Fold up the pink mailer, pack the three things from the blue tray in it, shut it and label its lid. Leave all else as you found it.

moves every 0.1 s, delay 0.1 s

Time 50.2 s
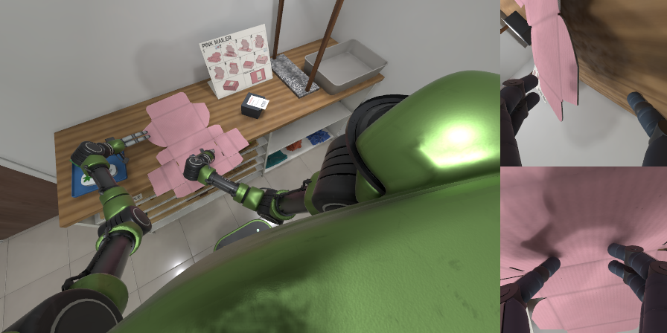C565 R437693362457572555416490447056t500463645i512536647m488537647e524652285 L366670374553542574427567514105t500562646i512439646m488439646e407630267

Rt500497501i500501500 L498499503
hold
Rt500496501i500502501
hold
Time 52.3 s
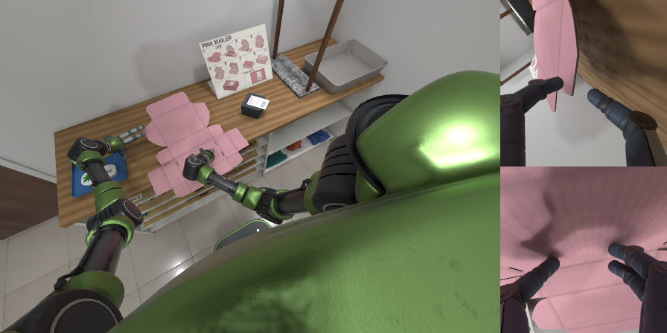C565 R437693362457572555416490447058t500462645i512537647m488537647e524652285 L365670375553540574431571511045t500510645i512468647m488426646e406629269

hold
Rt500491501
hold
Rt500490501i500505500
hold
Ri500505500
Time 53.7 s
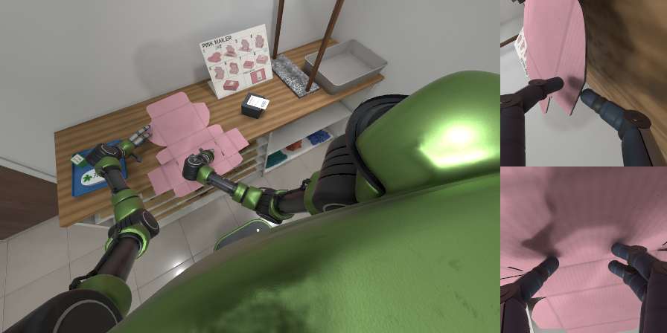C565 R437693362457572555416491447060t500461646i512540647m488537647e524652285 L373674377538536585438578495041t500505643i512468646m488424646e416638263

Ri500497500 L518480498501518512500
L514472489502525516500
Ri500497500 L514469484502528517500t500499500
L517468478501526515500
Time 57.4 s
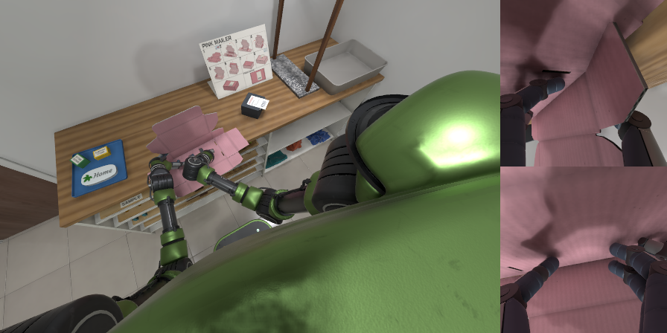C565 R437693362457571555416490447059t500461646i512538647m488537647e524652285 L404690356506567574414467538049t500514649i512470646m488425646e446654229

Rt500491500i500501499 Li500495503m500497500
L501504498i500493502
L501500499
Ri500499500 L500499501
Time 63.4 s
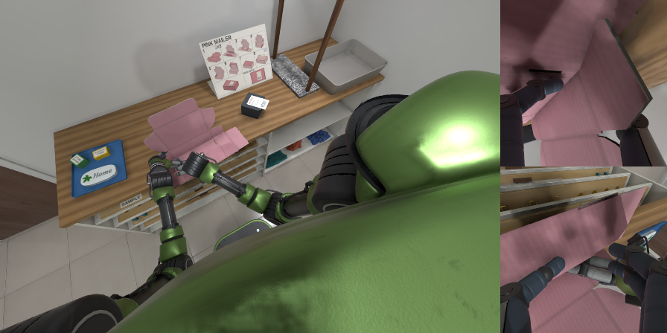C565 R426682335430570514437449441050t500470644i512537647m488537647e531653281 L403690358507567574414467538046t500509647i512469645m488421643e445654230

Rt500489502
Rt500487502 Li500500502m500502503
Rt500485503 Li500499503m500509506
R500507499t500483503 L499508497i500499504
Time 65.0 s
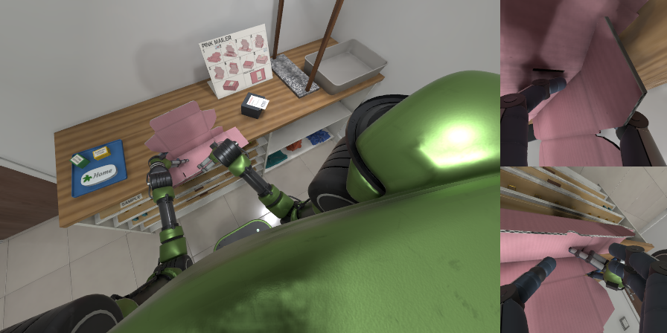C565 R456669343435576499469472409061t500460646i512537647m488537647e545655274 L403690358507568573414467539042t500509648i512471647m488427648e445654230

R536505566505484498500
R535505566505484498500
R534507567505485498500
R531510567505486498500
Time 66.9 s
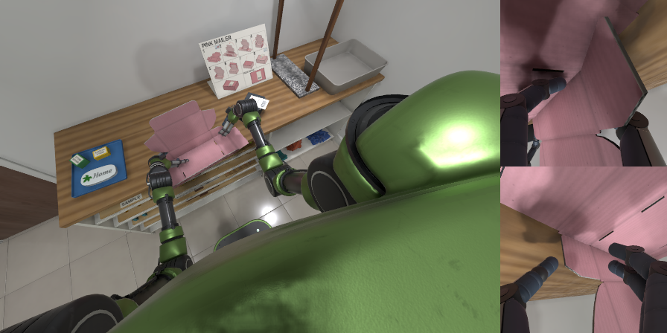C565 R466683396440579487496481402060t500461646i512537647m488537647e531647308 L403690358508568573414467539043t500509648i512471647m488427648e445654230

hold
R492500497
R485501493500499500500
R479501490500498500500
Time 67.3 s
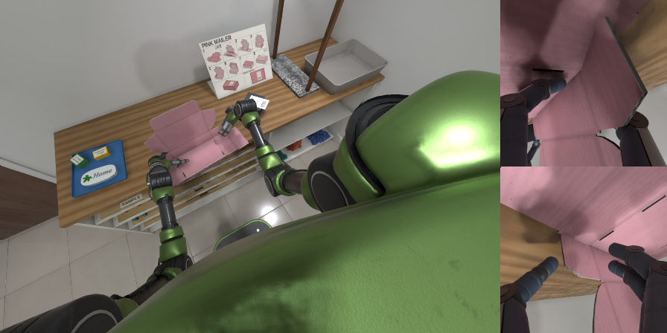C565 R465683396440579487496481402060t500461646i512537647m488537647e531647308 L403690358508568573414467539043t500509648i512471647m488427648e445654230

R479501488
R491500482500500499500
R504500474499502499500
R509499465497508497500
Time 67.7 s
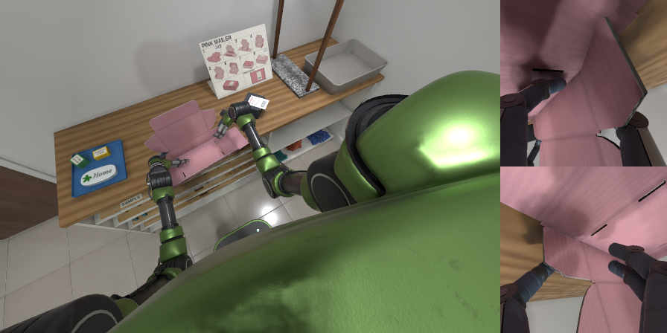C565 R460683390440579486497481402060t500461646i512537647m488537647e531648304 L403690358508568573414467539043t500509648i512471647m488427648e445654230

R505498461495514495500
R494497460493518493500
R484497462492519493500t500502499
R476497467492517496500
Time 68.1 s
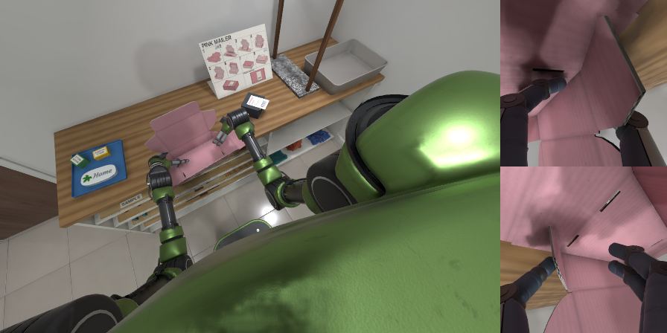C565 R460683380443581491481476405061t500460646i512537647m488537647e532651297 L403690358508568573414467539042t500508647i512471647m488427648e445654230

R470498473492515499500
R465498481492513503500t500502500
R461498489493512505500t500502500
R460498499494510505500
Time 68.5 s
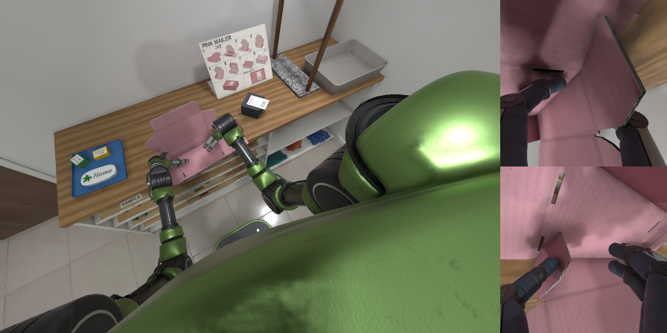C565 R449682371441581494464467413059t500461645i512537647m488537647e529651294 L403690358508568573414467539042t500508647i512471647m488427648e445654230

R462499506495508505500t500502500
R473499507
R488498504
R512492499502497499500
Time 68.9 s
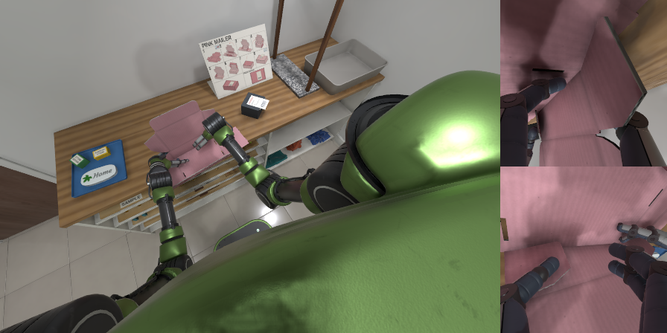C565 R439681372438578495459462417058t500462645i512537647m488537647e524649298 L403690358508568573414467539042t500509648i512471647m488427648e445654230

R533483496504493496500
R548472497507489493500
R555465498508487492500
R562473495511484492500t500499500
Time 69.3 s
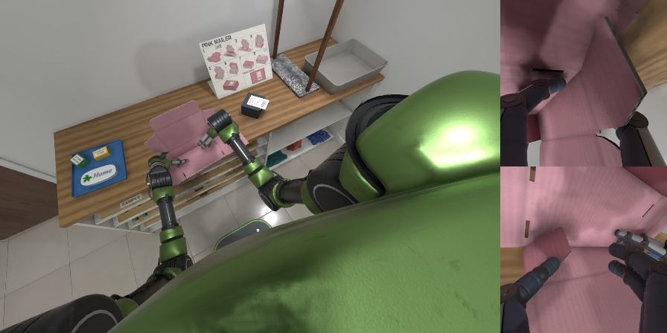C565 R450675372442581494464468412058t500463645i512537647m488537647e527650296 L403690358508568573414467539042t500509648i512471647m488427648e445654230

R568486491514480492500
R572501485516477491500
R572510483517476491500t500499500
R564522485516479492500
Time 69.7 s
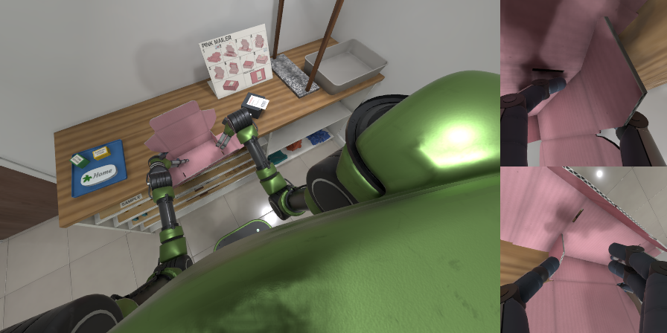C565 R475672368452588496486487402058t500462645i512537647m488537647e539654285 L403690358508568573414467539042t500509648i512471647m488427648e445654230

R554532489513482493500
R535544495509488496500
R518549502
R500538513
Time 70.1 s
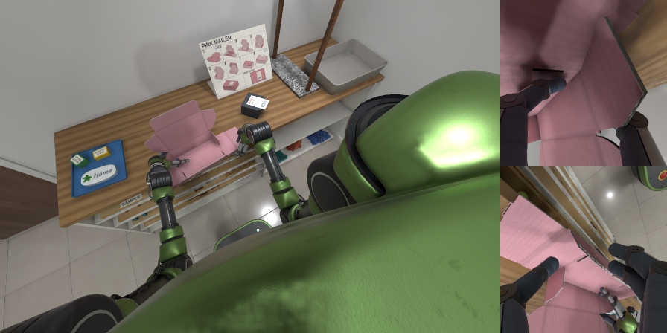C565 R489684366457590499502500400059t500461645i512537647m488537647e546655272 L403690358508568573414467539042t500509648i512471647m488427648e445654230

R488519524500501499500
R481501531498504498500
R478491532496507498500
R473487527493510497500
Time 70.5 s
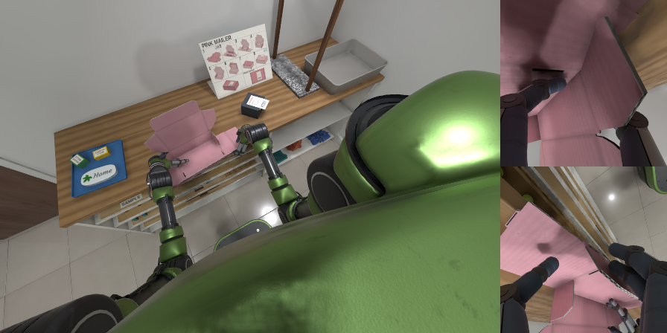C565 R485688373458591499500499400059t500461645i512537647m488538647e544655277 L403690358508568573414467539042t500509648i512471647m488427648e445654230

R468487520492513496500
R463489508491514495500
R461492496491515495500
R464497484492516494500
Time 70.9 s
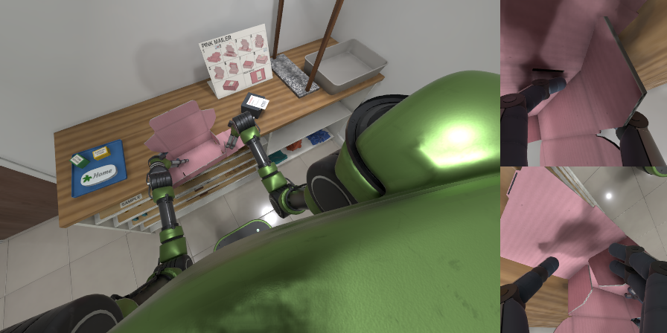C565 R474685378463593495484489402059t500461645i512537647m488538647e535652292 L403690358507568573414467539042t500509648i512471647m488427648e445654230

R468500476492516494500
R475504469493516493500m500500499
R482506467493515494500
R490506474495511495500m500501500
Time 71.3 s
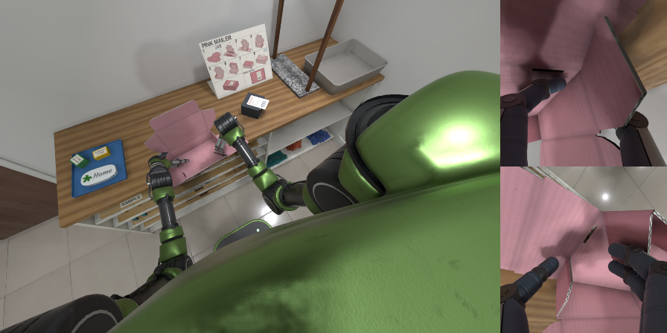C565 R465685369468595494466483408058t500461645i512537647m488537646e530651293 L403690358507568573414467539042t500509648i512471647m488427648e445654230

R496502487498505498500
R504492506501497501500
R510481521504490504500
R517471529505487505500i500502500
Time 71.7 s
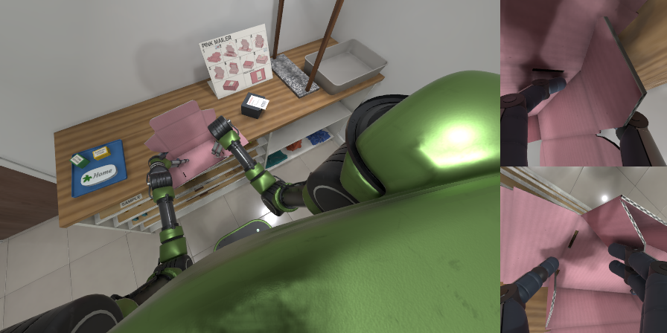C565 R464685367469595493464482409059t500461645i512537647m488538647e530652292 L403690358507568573414467539042t500509648i512471647m488427648e445654230

R522466530506487505500
R526464526506489505500i500501500
R526465522505490504500
R520474514
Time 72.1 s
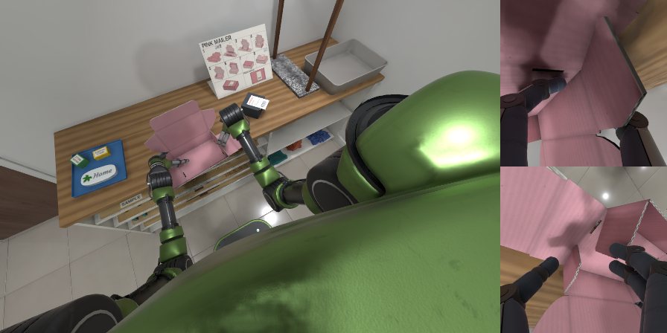C565 R472673378464593495479486403060t500461645i512538647m488538647e531651296 L403690358507568573414467539042t500509648i512471647m488427648e445654230

hold
R504495502501499500500
hold
hold
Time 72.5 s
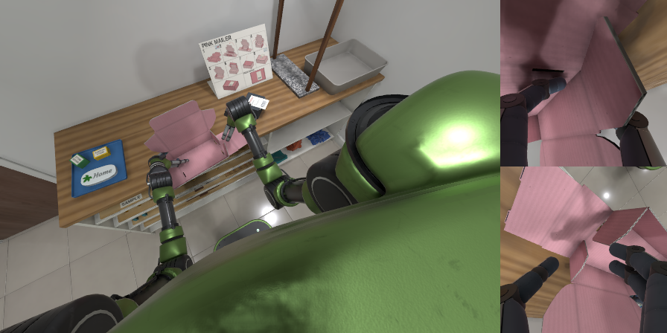C565 R475669379463593495482488402060t500461645i512538647m488538647e532651297 L403690358507568573414467539042t500509648i512471647m488427648e445654230

hold
R507496493500514502500t500498500i500501500m500501500
R514492487500527504500
R521489481502538506500
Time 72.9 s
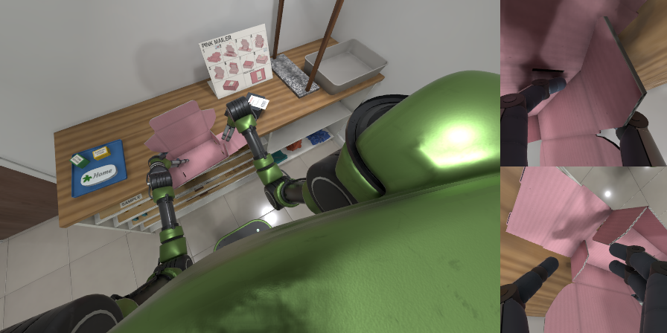C565 R476668379462593498476488404061t500461645i512538647m488538647e532651297 L403690358507568573414467539042t500509648i512471647m488427648e445654230

R523489479505541507500m500501500
R526494480509542507500
R527501481512541507500
R529511485516540508500
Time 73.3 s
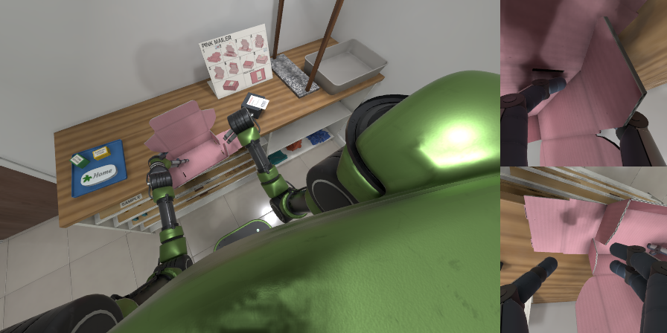C565 R484665373459589522436489424062t500460645i512539647m488539647e537654286 L403690358507568573414467539042t500509648i512471647m488427648e445654230

R528519488519538509500
R528527491523535510500
R527532494527531511500
R527537496531527513500
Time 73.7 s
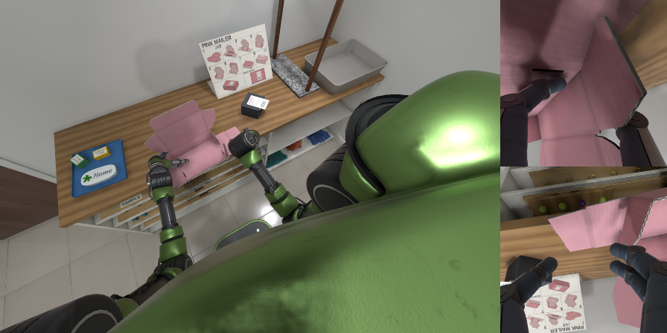C565 R494673370469573560409495459062t500460645i512539647m488539647e551654268 L403690358507568573414467539042t500509648i512471647m488427648e445654230

R526541498534522516500
R525544500536516519500
R524547503536509522500
R522550507534502526500
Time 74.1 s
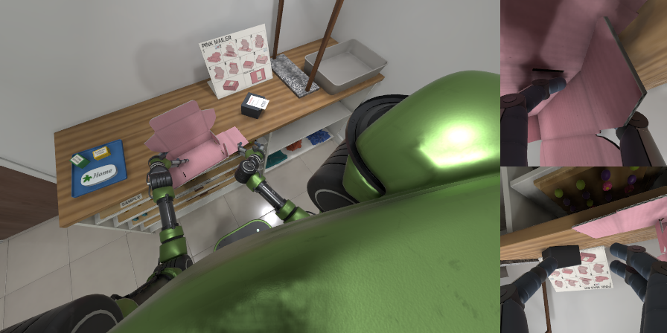C565 R503686371474538589403489476062t500460645i512539647m488539647e562652258 L403690358507568573414467539042t500509648i512471647m488427648e445654230

R518553510531496528500
R513556515522493524500
R507555519513494517500
R498540525506496510500
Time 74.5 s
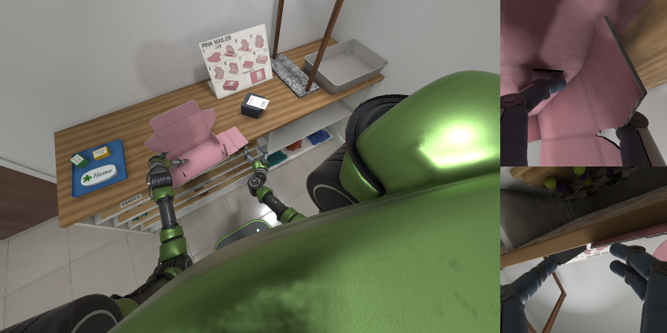C565 R508703375464503593410472466062t500460645i512539647m488539647e557653259 L403690358507568573414467539042t500509648i512471647m488427648e445654230

R489520528501498506500
R488496522495500507500
R491480513489501511500
R494471505483501516500
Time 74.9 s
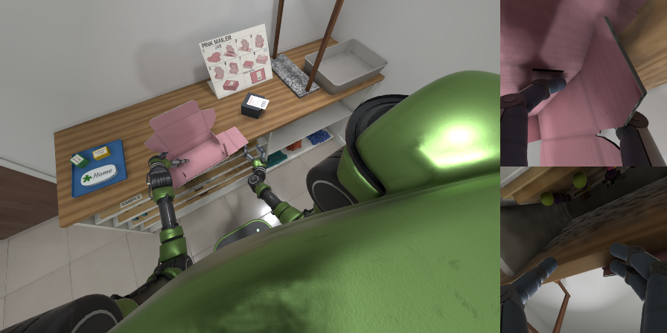C565 R505706382463502593413463466062t500460645i512539647m488539647e553654264 L403690358507568573414467539042t500509648i512471647m488427648e445654230

R494468502480500520500
R491469499477498522500
R487471496476496522500
R483473493475494521500m500501500
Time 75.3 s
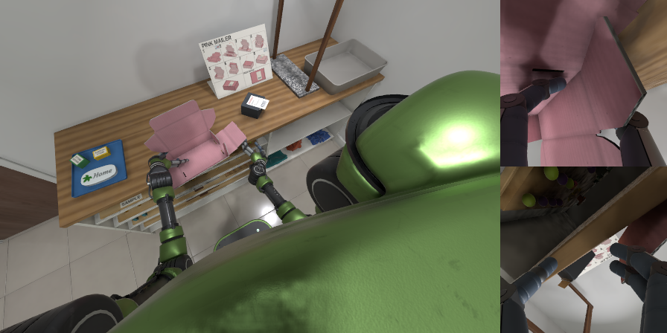C565 R503696382460516590425438478062t500460645i512539647m488538647e555653258 L403690358507568573414467539042t500509648i512471647m488427648e445654230

R480475491475493521500
R478477488475492520500m500502500
R477480486474493520500
R476483483473496519500
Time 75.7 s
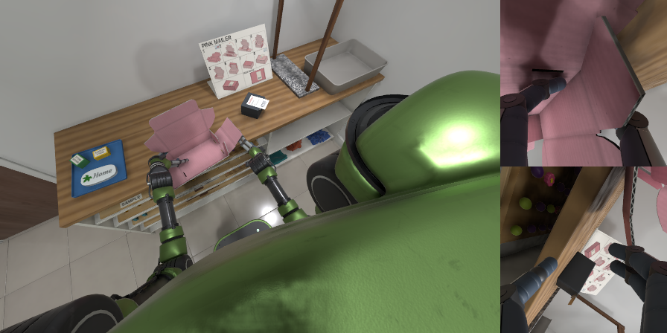C565 R496689379449529581442419493062t500460645i512537647m488539646e555653256 L403690358507568573414467539042t500509648i512471647m488428649e445654230

R474486480472499519500i500503500
R473489477471500518500i500504500
R473491476471501517500
R476495477471504516500i500505500
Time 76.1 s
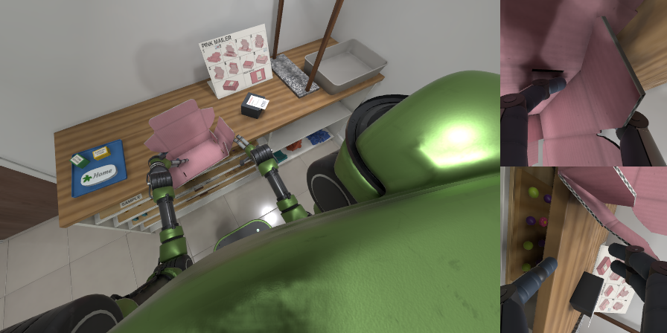C565 R488685371441541569461410520062t500460645i512538646m488540646e552653260 L403690358507568573414467539042t500509648i512471647m488428649e445654230

R479498479471507514500
R481501480470509513500
R482502481470510512500
R482502483471511512500
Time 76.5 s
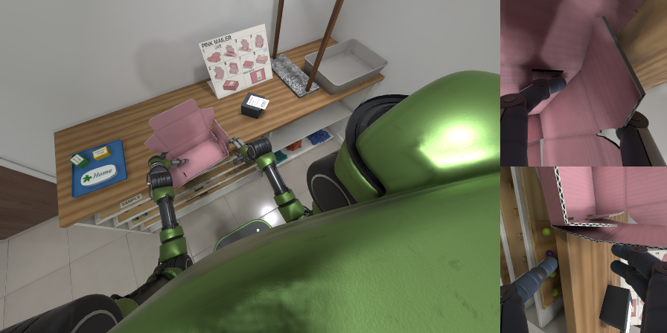C565 R481684364439553559478417551064t500460645i512542646m488540646e550654265 L403690358507568573414467539042t500509648i512471647m488428649e445654230

R483502486472512512500
R484501488473513513500
R485500490475514512500i500498500
R489500493482510509500
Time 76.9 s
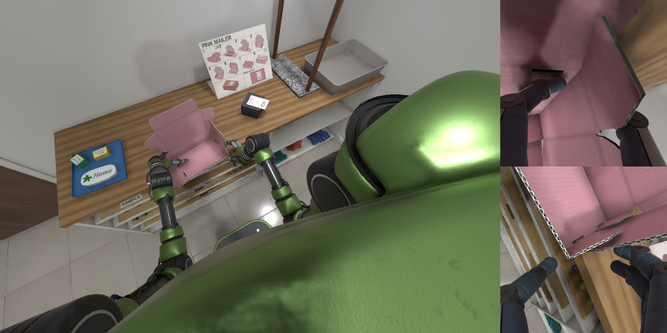C565 R476685360439561551498435576065t500460645i512543646m488540646e548655269 L403690358507568573414467539042t500509648i512471647m488428649e445654230

Ri500497501
Ri500496501
R499500500499500500500
Ri500495500
